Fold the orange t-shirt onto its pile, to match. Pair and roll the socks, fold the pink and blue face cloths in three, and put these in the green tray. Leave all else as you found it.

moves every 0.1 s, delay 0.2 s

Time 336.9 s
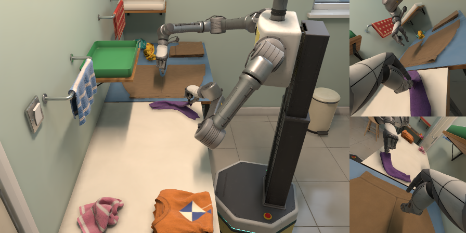C535 R488711685500600499482499402022t514524634i516578636m507547580r489543572e575655726 L526729619476593529558537428000t517458633i518442634m507451568r489453560e540695498

L505507486t501489496
L505507488499502499500t501489496
L505508490497501497500t501489496
L504508491495501496500t501489496
L504508491495501496500t501489496
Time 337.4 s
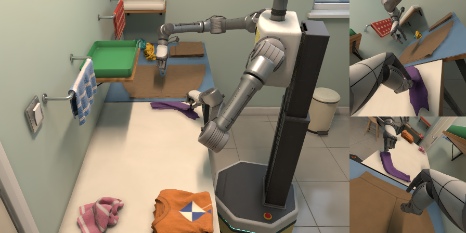C535 R488711685500600500482499402022t514524634i516578636m507547580r489543572e575655726 L528733612478593529556537425000t517458633i518442634m507451568r489453560e543692491

L504507491496501497500t501489496
L505506491496501497500t501489496
L504504494497500498500t501489496
Lt501489496
Lt501489496
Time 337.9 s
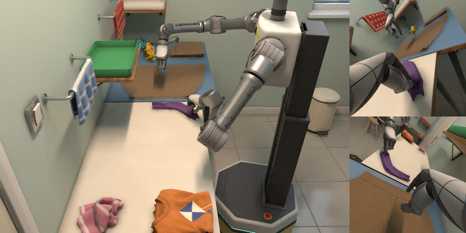C535 R488711685500600500482499402022t514524634i516578636m507547580r489543572e575655726 L530737607484596522556527422000t517458633i518442634m507451568r489453560e542690488

Lt501489496
Lt501489496
Lt501489496
Lt501489496
L500500501t501489496
Lt501489496
L501499500t501489496
Lt501489496
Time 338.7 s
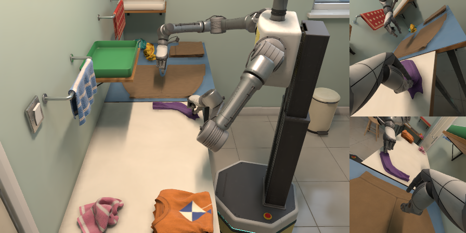C535 R488711685500600500482500402022t514524634i516578636m507547580r489543572e575655726 L531738607485597521557526422000t517458633i518442634m507451568r489453560e542690489

Lt501489496
Lt501489496
Lt501490497i502509497m500500501
L500501500t500495499i501504499m500501505r500502504
L500502500t499504501i499495501m500502510r500501507
L501502500t498508501i498491501m500501506r500502509
Lm500500503r500502507
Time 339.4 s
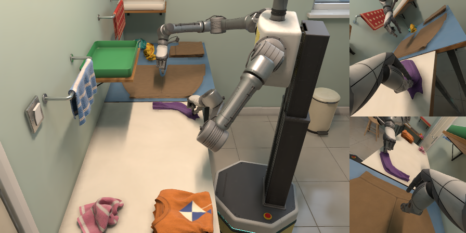C535 R488711685500600500482499402022t514524634i516578636m507547580r489543572e575655726 L531738607485597521557526422000t517458633i518442634m507452571r489455563e542690489

L500499500t499508501i499492501m500500502
Lt500503500i500497500
L500498501t499504500i499496500m500500502
Lt499506500i499494500m500500502
L500499501t499508500i500492500m500500502
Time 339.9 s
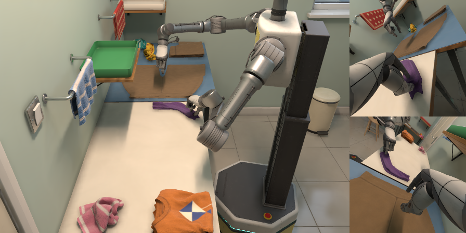C535 R488711685500600500482499402022t514524634i516578636m507547580r489543572e575655726 L530739607485597521557526422008t516467634i517432635m507453578r489457571e542690489

L500499501i500494500
hold
hold
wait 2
L500501500497501497500
L500503500493501495500
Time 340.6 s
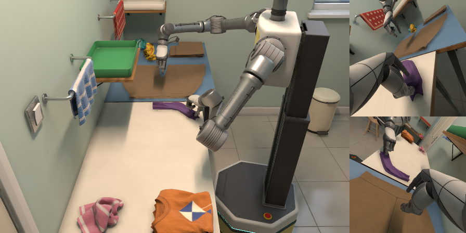C535 R488711685500600500482499402022t514524634i516578636m507547580r489543572e575655726 L530738608485597521557526422021t514475634i516424635m507453580r489457571e541690490

L499503501491500494500e477488515
L499502502492500494500
L500500501495500496500
hold
hold
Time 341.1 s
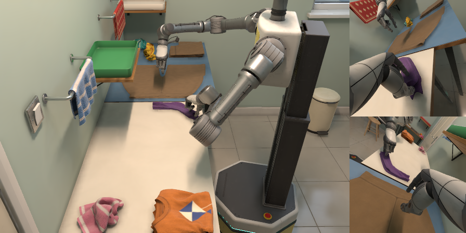C535 R488711685500600500482500402022t514524634i516578636m507547580r489543572e575655726 L530740608493599510558513419021t514475634i516424635m507453580r489457571e534686495

hold
L501501500
L500505500
L500509500
L501508500
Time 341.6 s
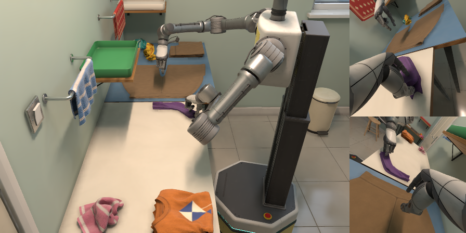C535 R488711685499600500482500402022t514524634i516578636m507547580r489543572e575655726 L530740608494599509558511419021t514475634i516424635m507453580r489457571e533686496

L501504500
L501504499
L501503499
hold
Lt500499500i500501500
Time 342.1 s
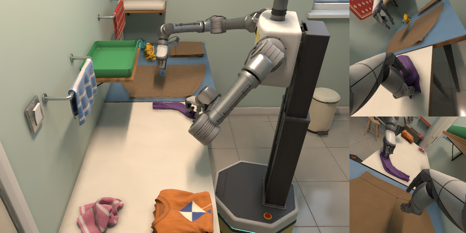C535 R488711685499600500482499402022t514524634i516578636m507547580r489543572e575655726 L530742608494599508558510419020t514475634i516424635m507453580r489457571e534687496

L500502500t500498500
L500502501t500493499i500506499m500500499r500499499
L499501501t501489498i501510498m500500496r500500497
L499501501t500501500i500499500m500500501r500500501
L499501502t500501501i500499501
Lt499501501i499500501r500500502
L500501501t500500501
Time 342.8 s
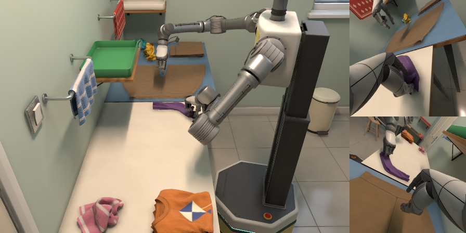C535 R488711685500600500482499402022t514524634i516578636m507547580r489543572e575655726 L529743609494599508558510419009t516467633i517430634m507453577r489457569e534687497

L499502501t500498501i500504500
L499502502t500498501i500504500
L499501502t500497500i500504500
Lt500497500i500504500
L499502501t501496500i501504500
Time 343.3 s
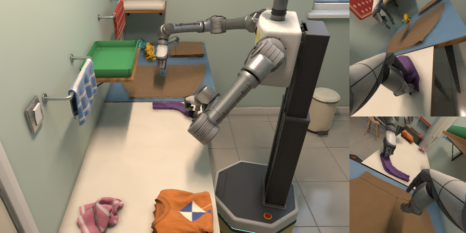C535 R488711685499600500482499402022t514524634i516578636m507547580r489543572e575655726 L529743610494599509558510419008t516467634i517431635m507453580r489457571e533687497

L499501502i500504500
Lt500497500i500505500
L500501501t500497500i500505500
L500501501i501505500
L500501501t501497501i501506500
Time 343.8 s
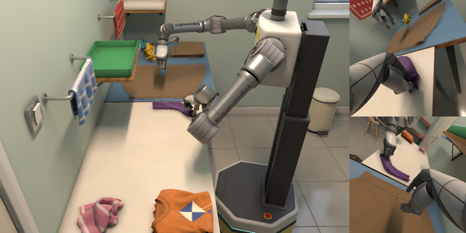C535 R488711685499600500482499402022t514524634i516578636m507547580r489543572e575655726 L528743611494599509558510419000t517462634i517437636m507453580r489457571e533687498

Li501506500
L501502499t501496500i501507499
Lt501493500i501507498
Lt501496499i501504499
Lt501490497i501511497m500500498r500500499
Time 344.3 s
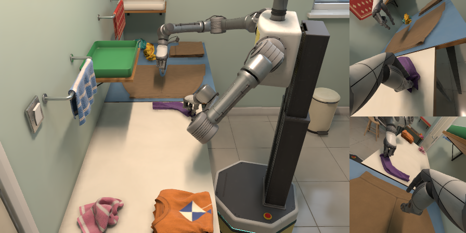C535 R488711685499600500482499402022t514524634i516578636m507547580r489543572e575655726 L528742611494599509558511419000t517460635i518442636m507453580r489457571e532687499

Lt502484494i503518493m500500496r500500497
Lt502480493i503521492
Lt502480493m500500496r500500497
R501499499 Lt502481493i502521492m500500497r500500497
Lt502481493m500500497r500500497
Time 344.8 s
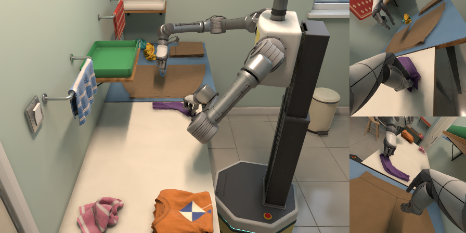C535 R488711685500600500482499402022t514524634i516578636m507547580r489543572e575655726 L528743611494599509558511419000t517459635i522443636m507453577r489457569e532687499

Lt502481493m500500497r500500497
Lt502480493m500500497r500499497
Lt502480493m500500497r500499497
Lt502480493m500500497r500499497
Lt502480493m500499497
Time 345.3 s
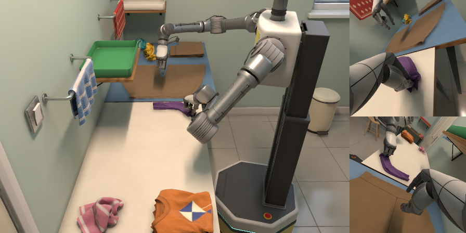C535 R488711685499600500482499402022t514524634i516578636m507547580r489543572e575655726 L528742611494599509558511419000t517459635i518445636m507453572r489456564e532687499

Lt502480493r500499498
L500498500499500499500t502480493m500499498
L500496501496500497500t502480493m500499499r500498499
L499494502495500496500t502480493
L499491502494500496500t502480493
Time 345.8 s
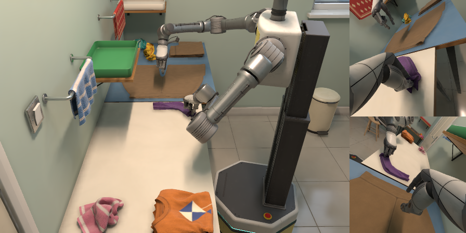C535 R488711685500600500482500402022t514524634i516578636m507547580r489543572e575655726 L527742611495600508558509419000t517459635i518445636m507452568r489455561e532687499

L499490502493500496500t502480493
L498490503492500495500t502480493
L498491504492500494500t502480493
L497491505491500494500t502480493
L497491505491500494500t502480493
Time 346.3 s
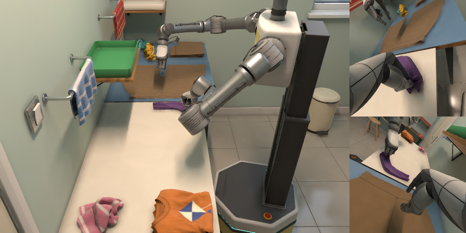C535 R488711685499600500482500402022t514524634i516578636m507547580r489543572e575655726 L527738612503600495558494419000t517459635i518445636m507451568r489453560e524681506

L497490505491500494500t502480493
L497491504491500493500t502480493
L497491504491500493500t502480493
L498493503494500495500t502480493
L499496501497500498500t502480493
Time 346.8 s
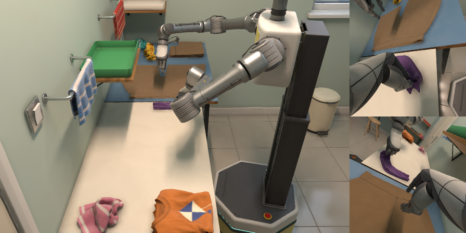C535 R488711685500600500482499402022t514524634i516578636m507547580r489543572e575655726 L525734614515597479556474422000t517459635i518445636m507451568r489453560e515673516

Lt502480493
L501499499t502480493
Lt502480493
Lt502480493
L500500500499500499500t502480493
L498499502495500497500t502480493
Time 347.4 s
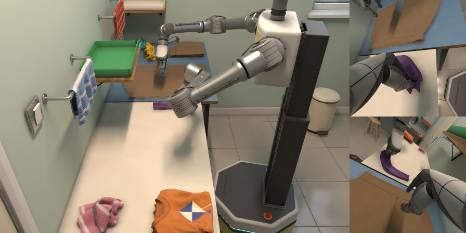C535 R488711685499600500482499402022t514524634i516578636m507547580r489543572e575655726 L525733615518595475555469423000t517459635i518445636m507451568r489453560e513670520

L497498504492500495500t502480493e490487520
L496497506491500493500t502480493
L496497505491500493500t502480493
L497497505491500493500t502480493
L497497505491499493500t502480493
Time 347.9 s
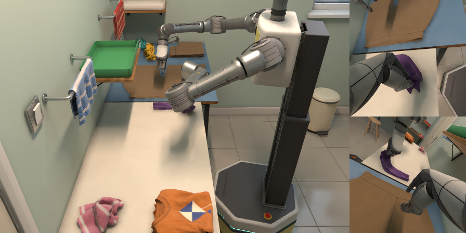C535 R488711685500600500482499402022t514524634i516578636m507547580r489543572e575655726 L524732616525591466553458426000t517459635i518445636m507451568r489453560e510666527

L496497505491500493500t502480493
L496498504490500494500t502480493
L497500505491500494500t502480493
L497502505491500494500t502480493
L496502505491500493500t502480493
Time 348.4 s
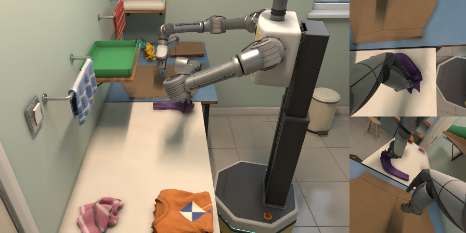C535 R488711685500600500482499402022t514524634i516578636m507547580r489543572e575655726 L522731619536579451547439436000t517459635i518445636m507451568r489453560e507661539

L496502504491500493500t502480493
L497503504491500494500t502480493
L497503504491500494500t502480493
L497503504491500494500t502480493
L497503504492500494500t502480493
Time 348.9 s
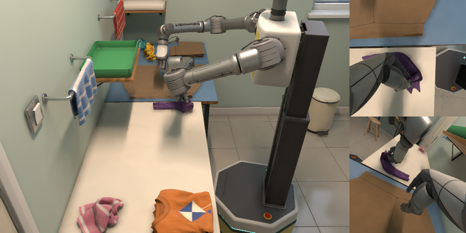C535 R488711685500600500482499402022t514524634i516578636m507547580r489543572e575655726 L520732621545565438538424447000t517459635i518445636m507451568r489453560e508660551

L497504504492500494500t502480493
L497505503492500494500t502480493
L498506503492501495500t502480493
L498506503492501495500t502480493
L498506503492500495500t502480493
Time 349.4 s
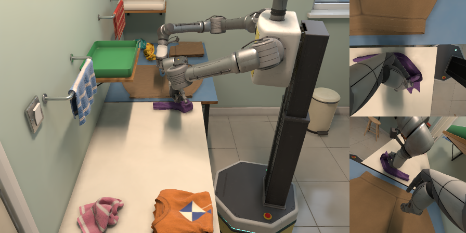C535 R488711685499600500482499402022t514524634i516578636m507547580r489543572e575655726 L519734623552548429528412461000t517459635i518445636m507451568r489453560e512661564

L498505502493500495500t502480493
L500502501t502480493
Lt502480493
Lt502480493
Lt502480493
